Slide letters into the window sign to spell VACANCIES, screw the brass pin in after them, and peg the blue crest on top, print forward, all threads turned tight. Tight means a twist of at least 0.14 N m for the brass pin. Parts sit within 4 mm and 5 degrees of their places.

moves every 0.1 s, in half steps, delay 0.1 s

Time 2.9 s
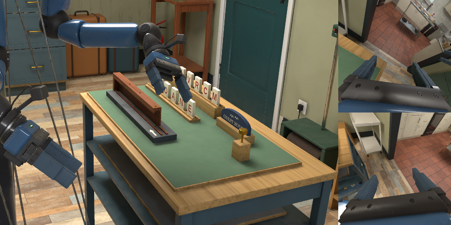C522 R464615457580558488506472404094e399587541 L512615567534550420427460444094e418586643

hold
hold
hold
hold
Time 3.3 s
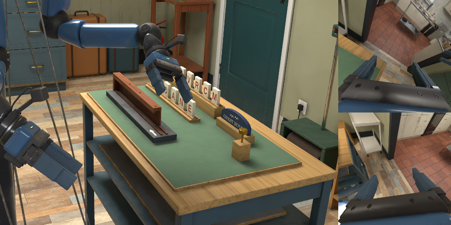C522 R464616456580558488506472404094e399587541 L512615566534550420427460444094e418586642

hold
R499506502e500506500 L499506502e500506500
R500522500e500522500 L500522500e500522500
R501534498e500536500 L501534498e500536500
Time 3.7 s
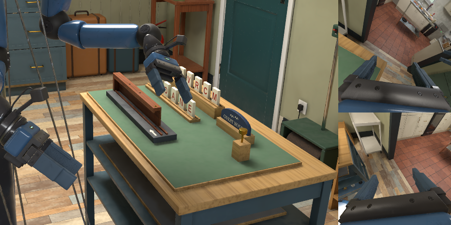C522 R464618457580558488506472404094e399589541 L512618567534550420427460444094e418588643

R501538498e500540500 L501536498e500540500
R500528500e500532500 L500528500e500532500
R500512500 L500514500
hold
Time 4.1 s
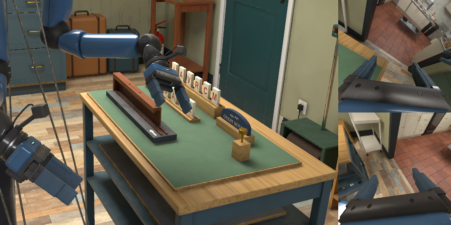C522 R464624456580558488506472404094e399596541 L512624567534550420427460444094e418595642

hold
hold
hold
L503504534509502502460
L508508572519506505460
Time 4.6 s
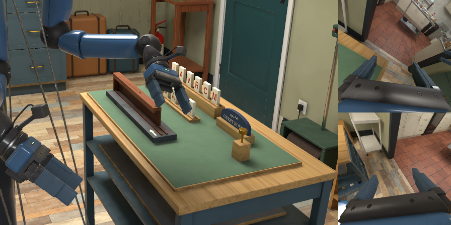C522 R464624456580558488506472404094e399596541 L512624567533551421427461444094e418595642

R499500502 L512512593522508508460
L514514602526510509500
L515514605529510508460
L515514605529508508462
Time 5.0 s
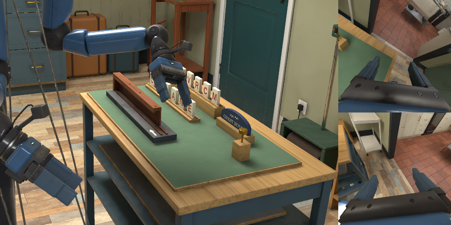C522 R464624456580558488506472404094e399596541 L515626588525566429425467442065e422595638

L515514608528508510500
L514514610528510510500
L514514610529510508500
L515512608529510508500
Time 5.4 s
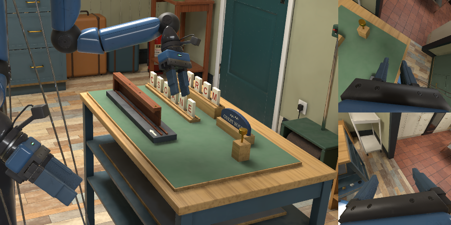C522 R464624456580558488506472404094e399596541 L518629612516581443423474442034e432596637

L515512608529510508500
L514512610529510508500
L514512610528510510500
L514510610528510510500
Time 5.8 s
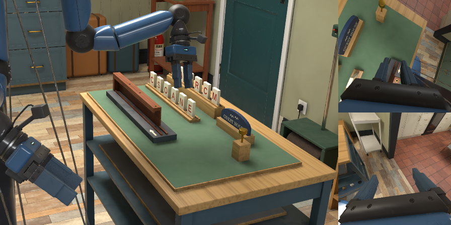C522 R464624456580558488506472404094e399596541 L521632636507592460420482443034e443595640

L515510611531508510500
L515510611531508510500
L515510611529510508500
L515508611529510508500
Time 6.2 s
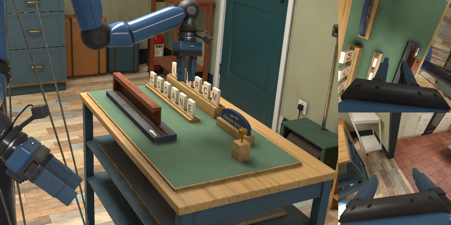C522 R464624456580558488506472404094e399596541 L525634660498598480417488445034e454593645

L515508611529510508500
L515508611529510508500
L515508611529510508500
L515506611529510508500
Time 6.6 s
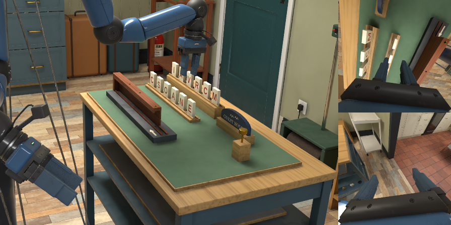C522 R464624456580558488506472404094e399596541 L528636685491600502414493449034e463589651

L515506611529510508500
L515506611529510508500
L516512609528510507500
L517520602525508505500
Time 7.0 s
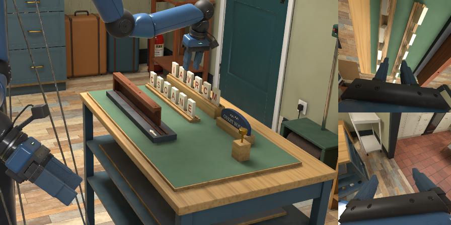C522 R464624456580558488506472404094e399596541 L531638709486596523411497455034e471585658

L512534580517506504500
L508542553509504502500
L504528527
hold
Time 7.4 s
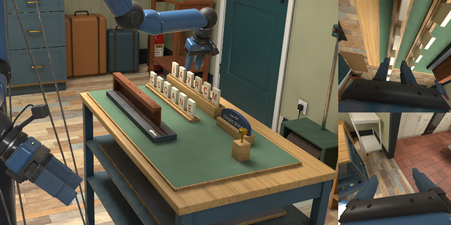C522 R464624456580558488506472404094e399596541 L534645724484593533409499458034e475581663

hold
hold
hold
hold
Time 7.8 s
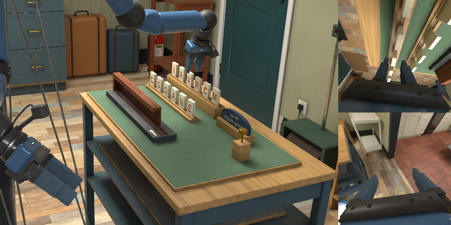C522 R464624456580558488506472404094e399596541 L534646725484593533409500458034e476580664

L502520501500500500492
L503538500
L503542500
L503538500501502498500
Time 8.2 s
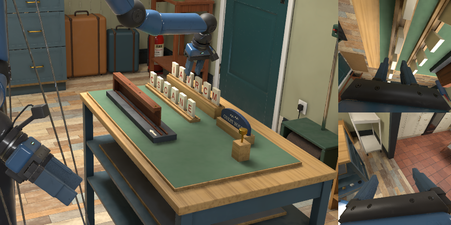C522 R464624456580558488506472404094e399596541 L534652725484593533409500458029e477579665

L500522500
hold
hold
L500498500500500500474
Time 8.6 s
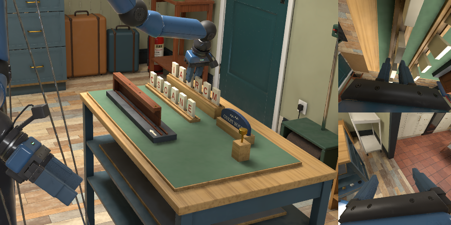C522 R464624456580558488506472404094e399596541 L534656725485593534409500459026e478579665

L500500500
hold
hold
hold
hold
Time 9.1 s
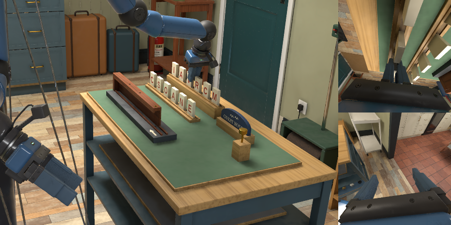C522 R464624456580558488506472404094e399596541 L534656725485593534409500459011e478579665

L500464497
L496432489
L474434466
L451452439
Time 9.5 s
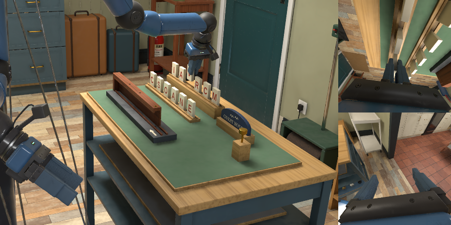C522 R464624457580558488506472404094e399596541 L532645721485593534409501459011e472583661

L450476415
L462492401
L477500396
L488504392
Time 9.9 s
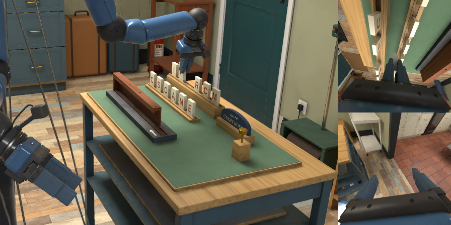C522 R464624456580558488506472404094e399596541 L524641704486593534409501459011e462590651

L494504391
L494502391
L492504390
L492508390
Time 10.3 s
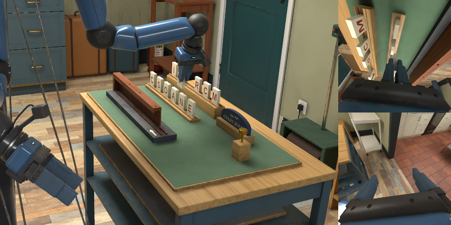C522 R464624456580558488506472404094e399596541 L522642677485593535409501459011e453593641

L494512391
L494514391
L495518390
L494520391
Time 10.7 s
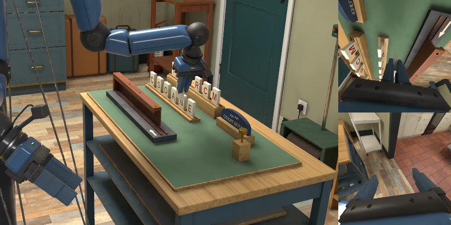C522 R464624456580558488506472404094e399596541 L521645653485593535409501459011e450594636

L490520393499498502500
L481522394
L463524403
L445528419
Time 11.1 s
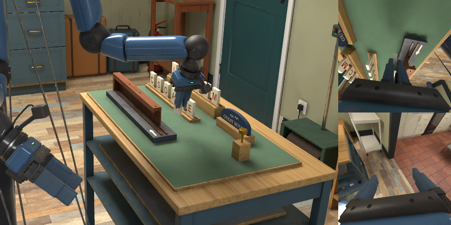C522 R464624456580558488506472404094e399596541 L517649630484592535409500458011e449594632

L444536446
L456538472
L476526488
L493510496
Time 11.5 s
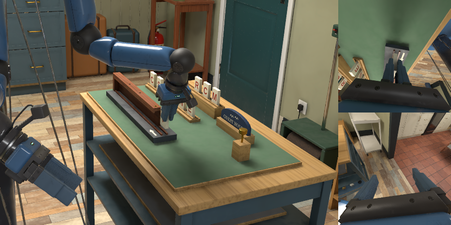C522 R464624456580558488506472404094e399596541 L507656622484593534409500458011e443595632

hold
hold
L500512500
L500524500
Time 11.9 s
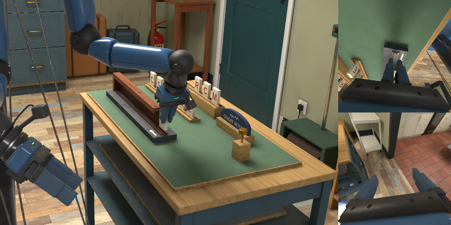C522 R464624456580558488506472404094e399596541 L507658622484593534409500458011e443595632

L499520502
L499512502
L498506509498500499500
L494502516
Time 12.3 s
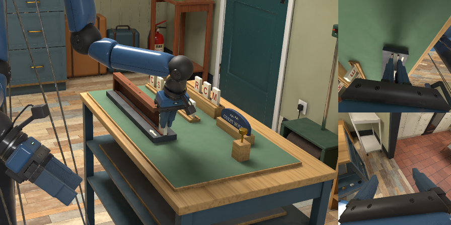C522 R464624456580558488506472404094e399596541 L507661623484593534409500458011e443595633

L489500520
L485500524
L482500534
L481500542500500500517
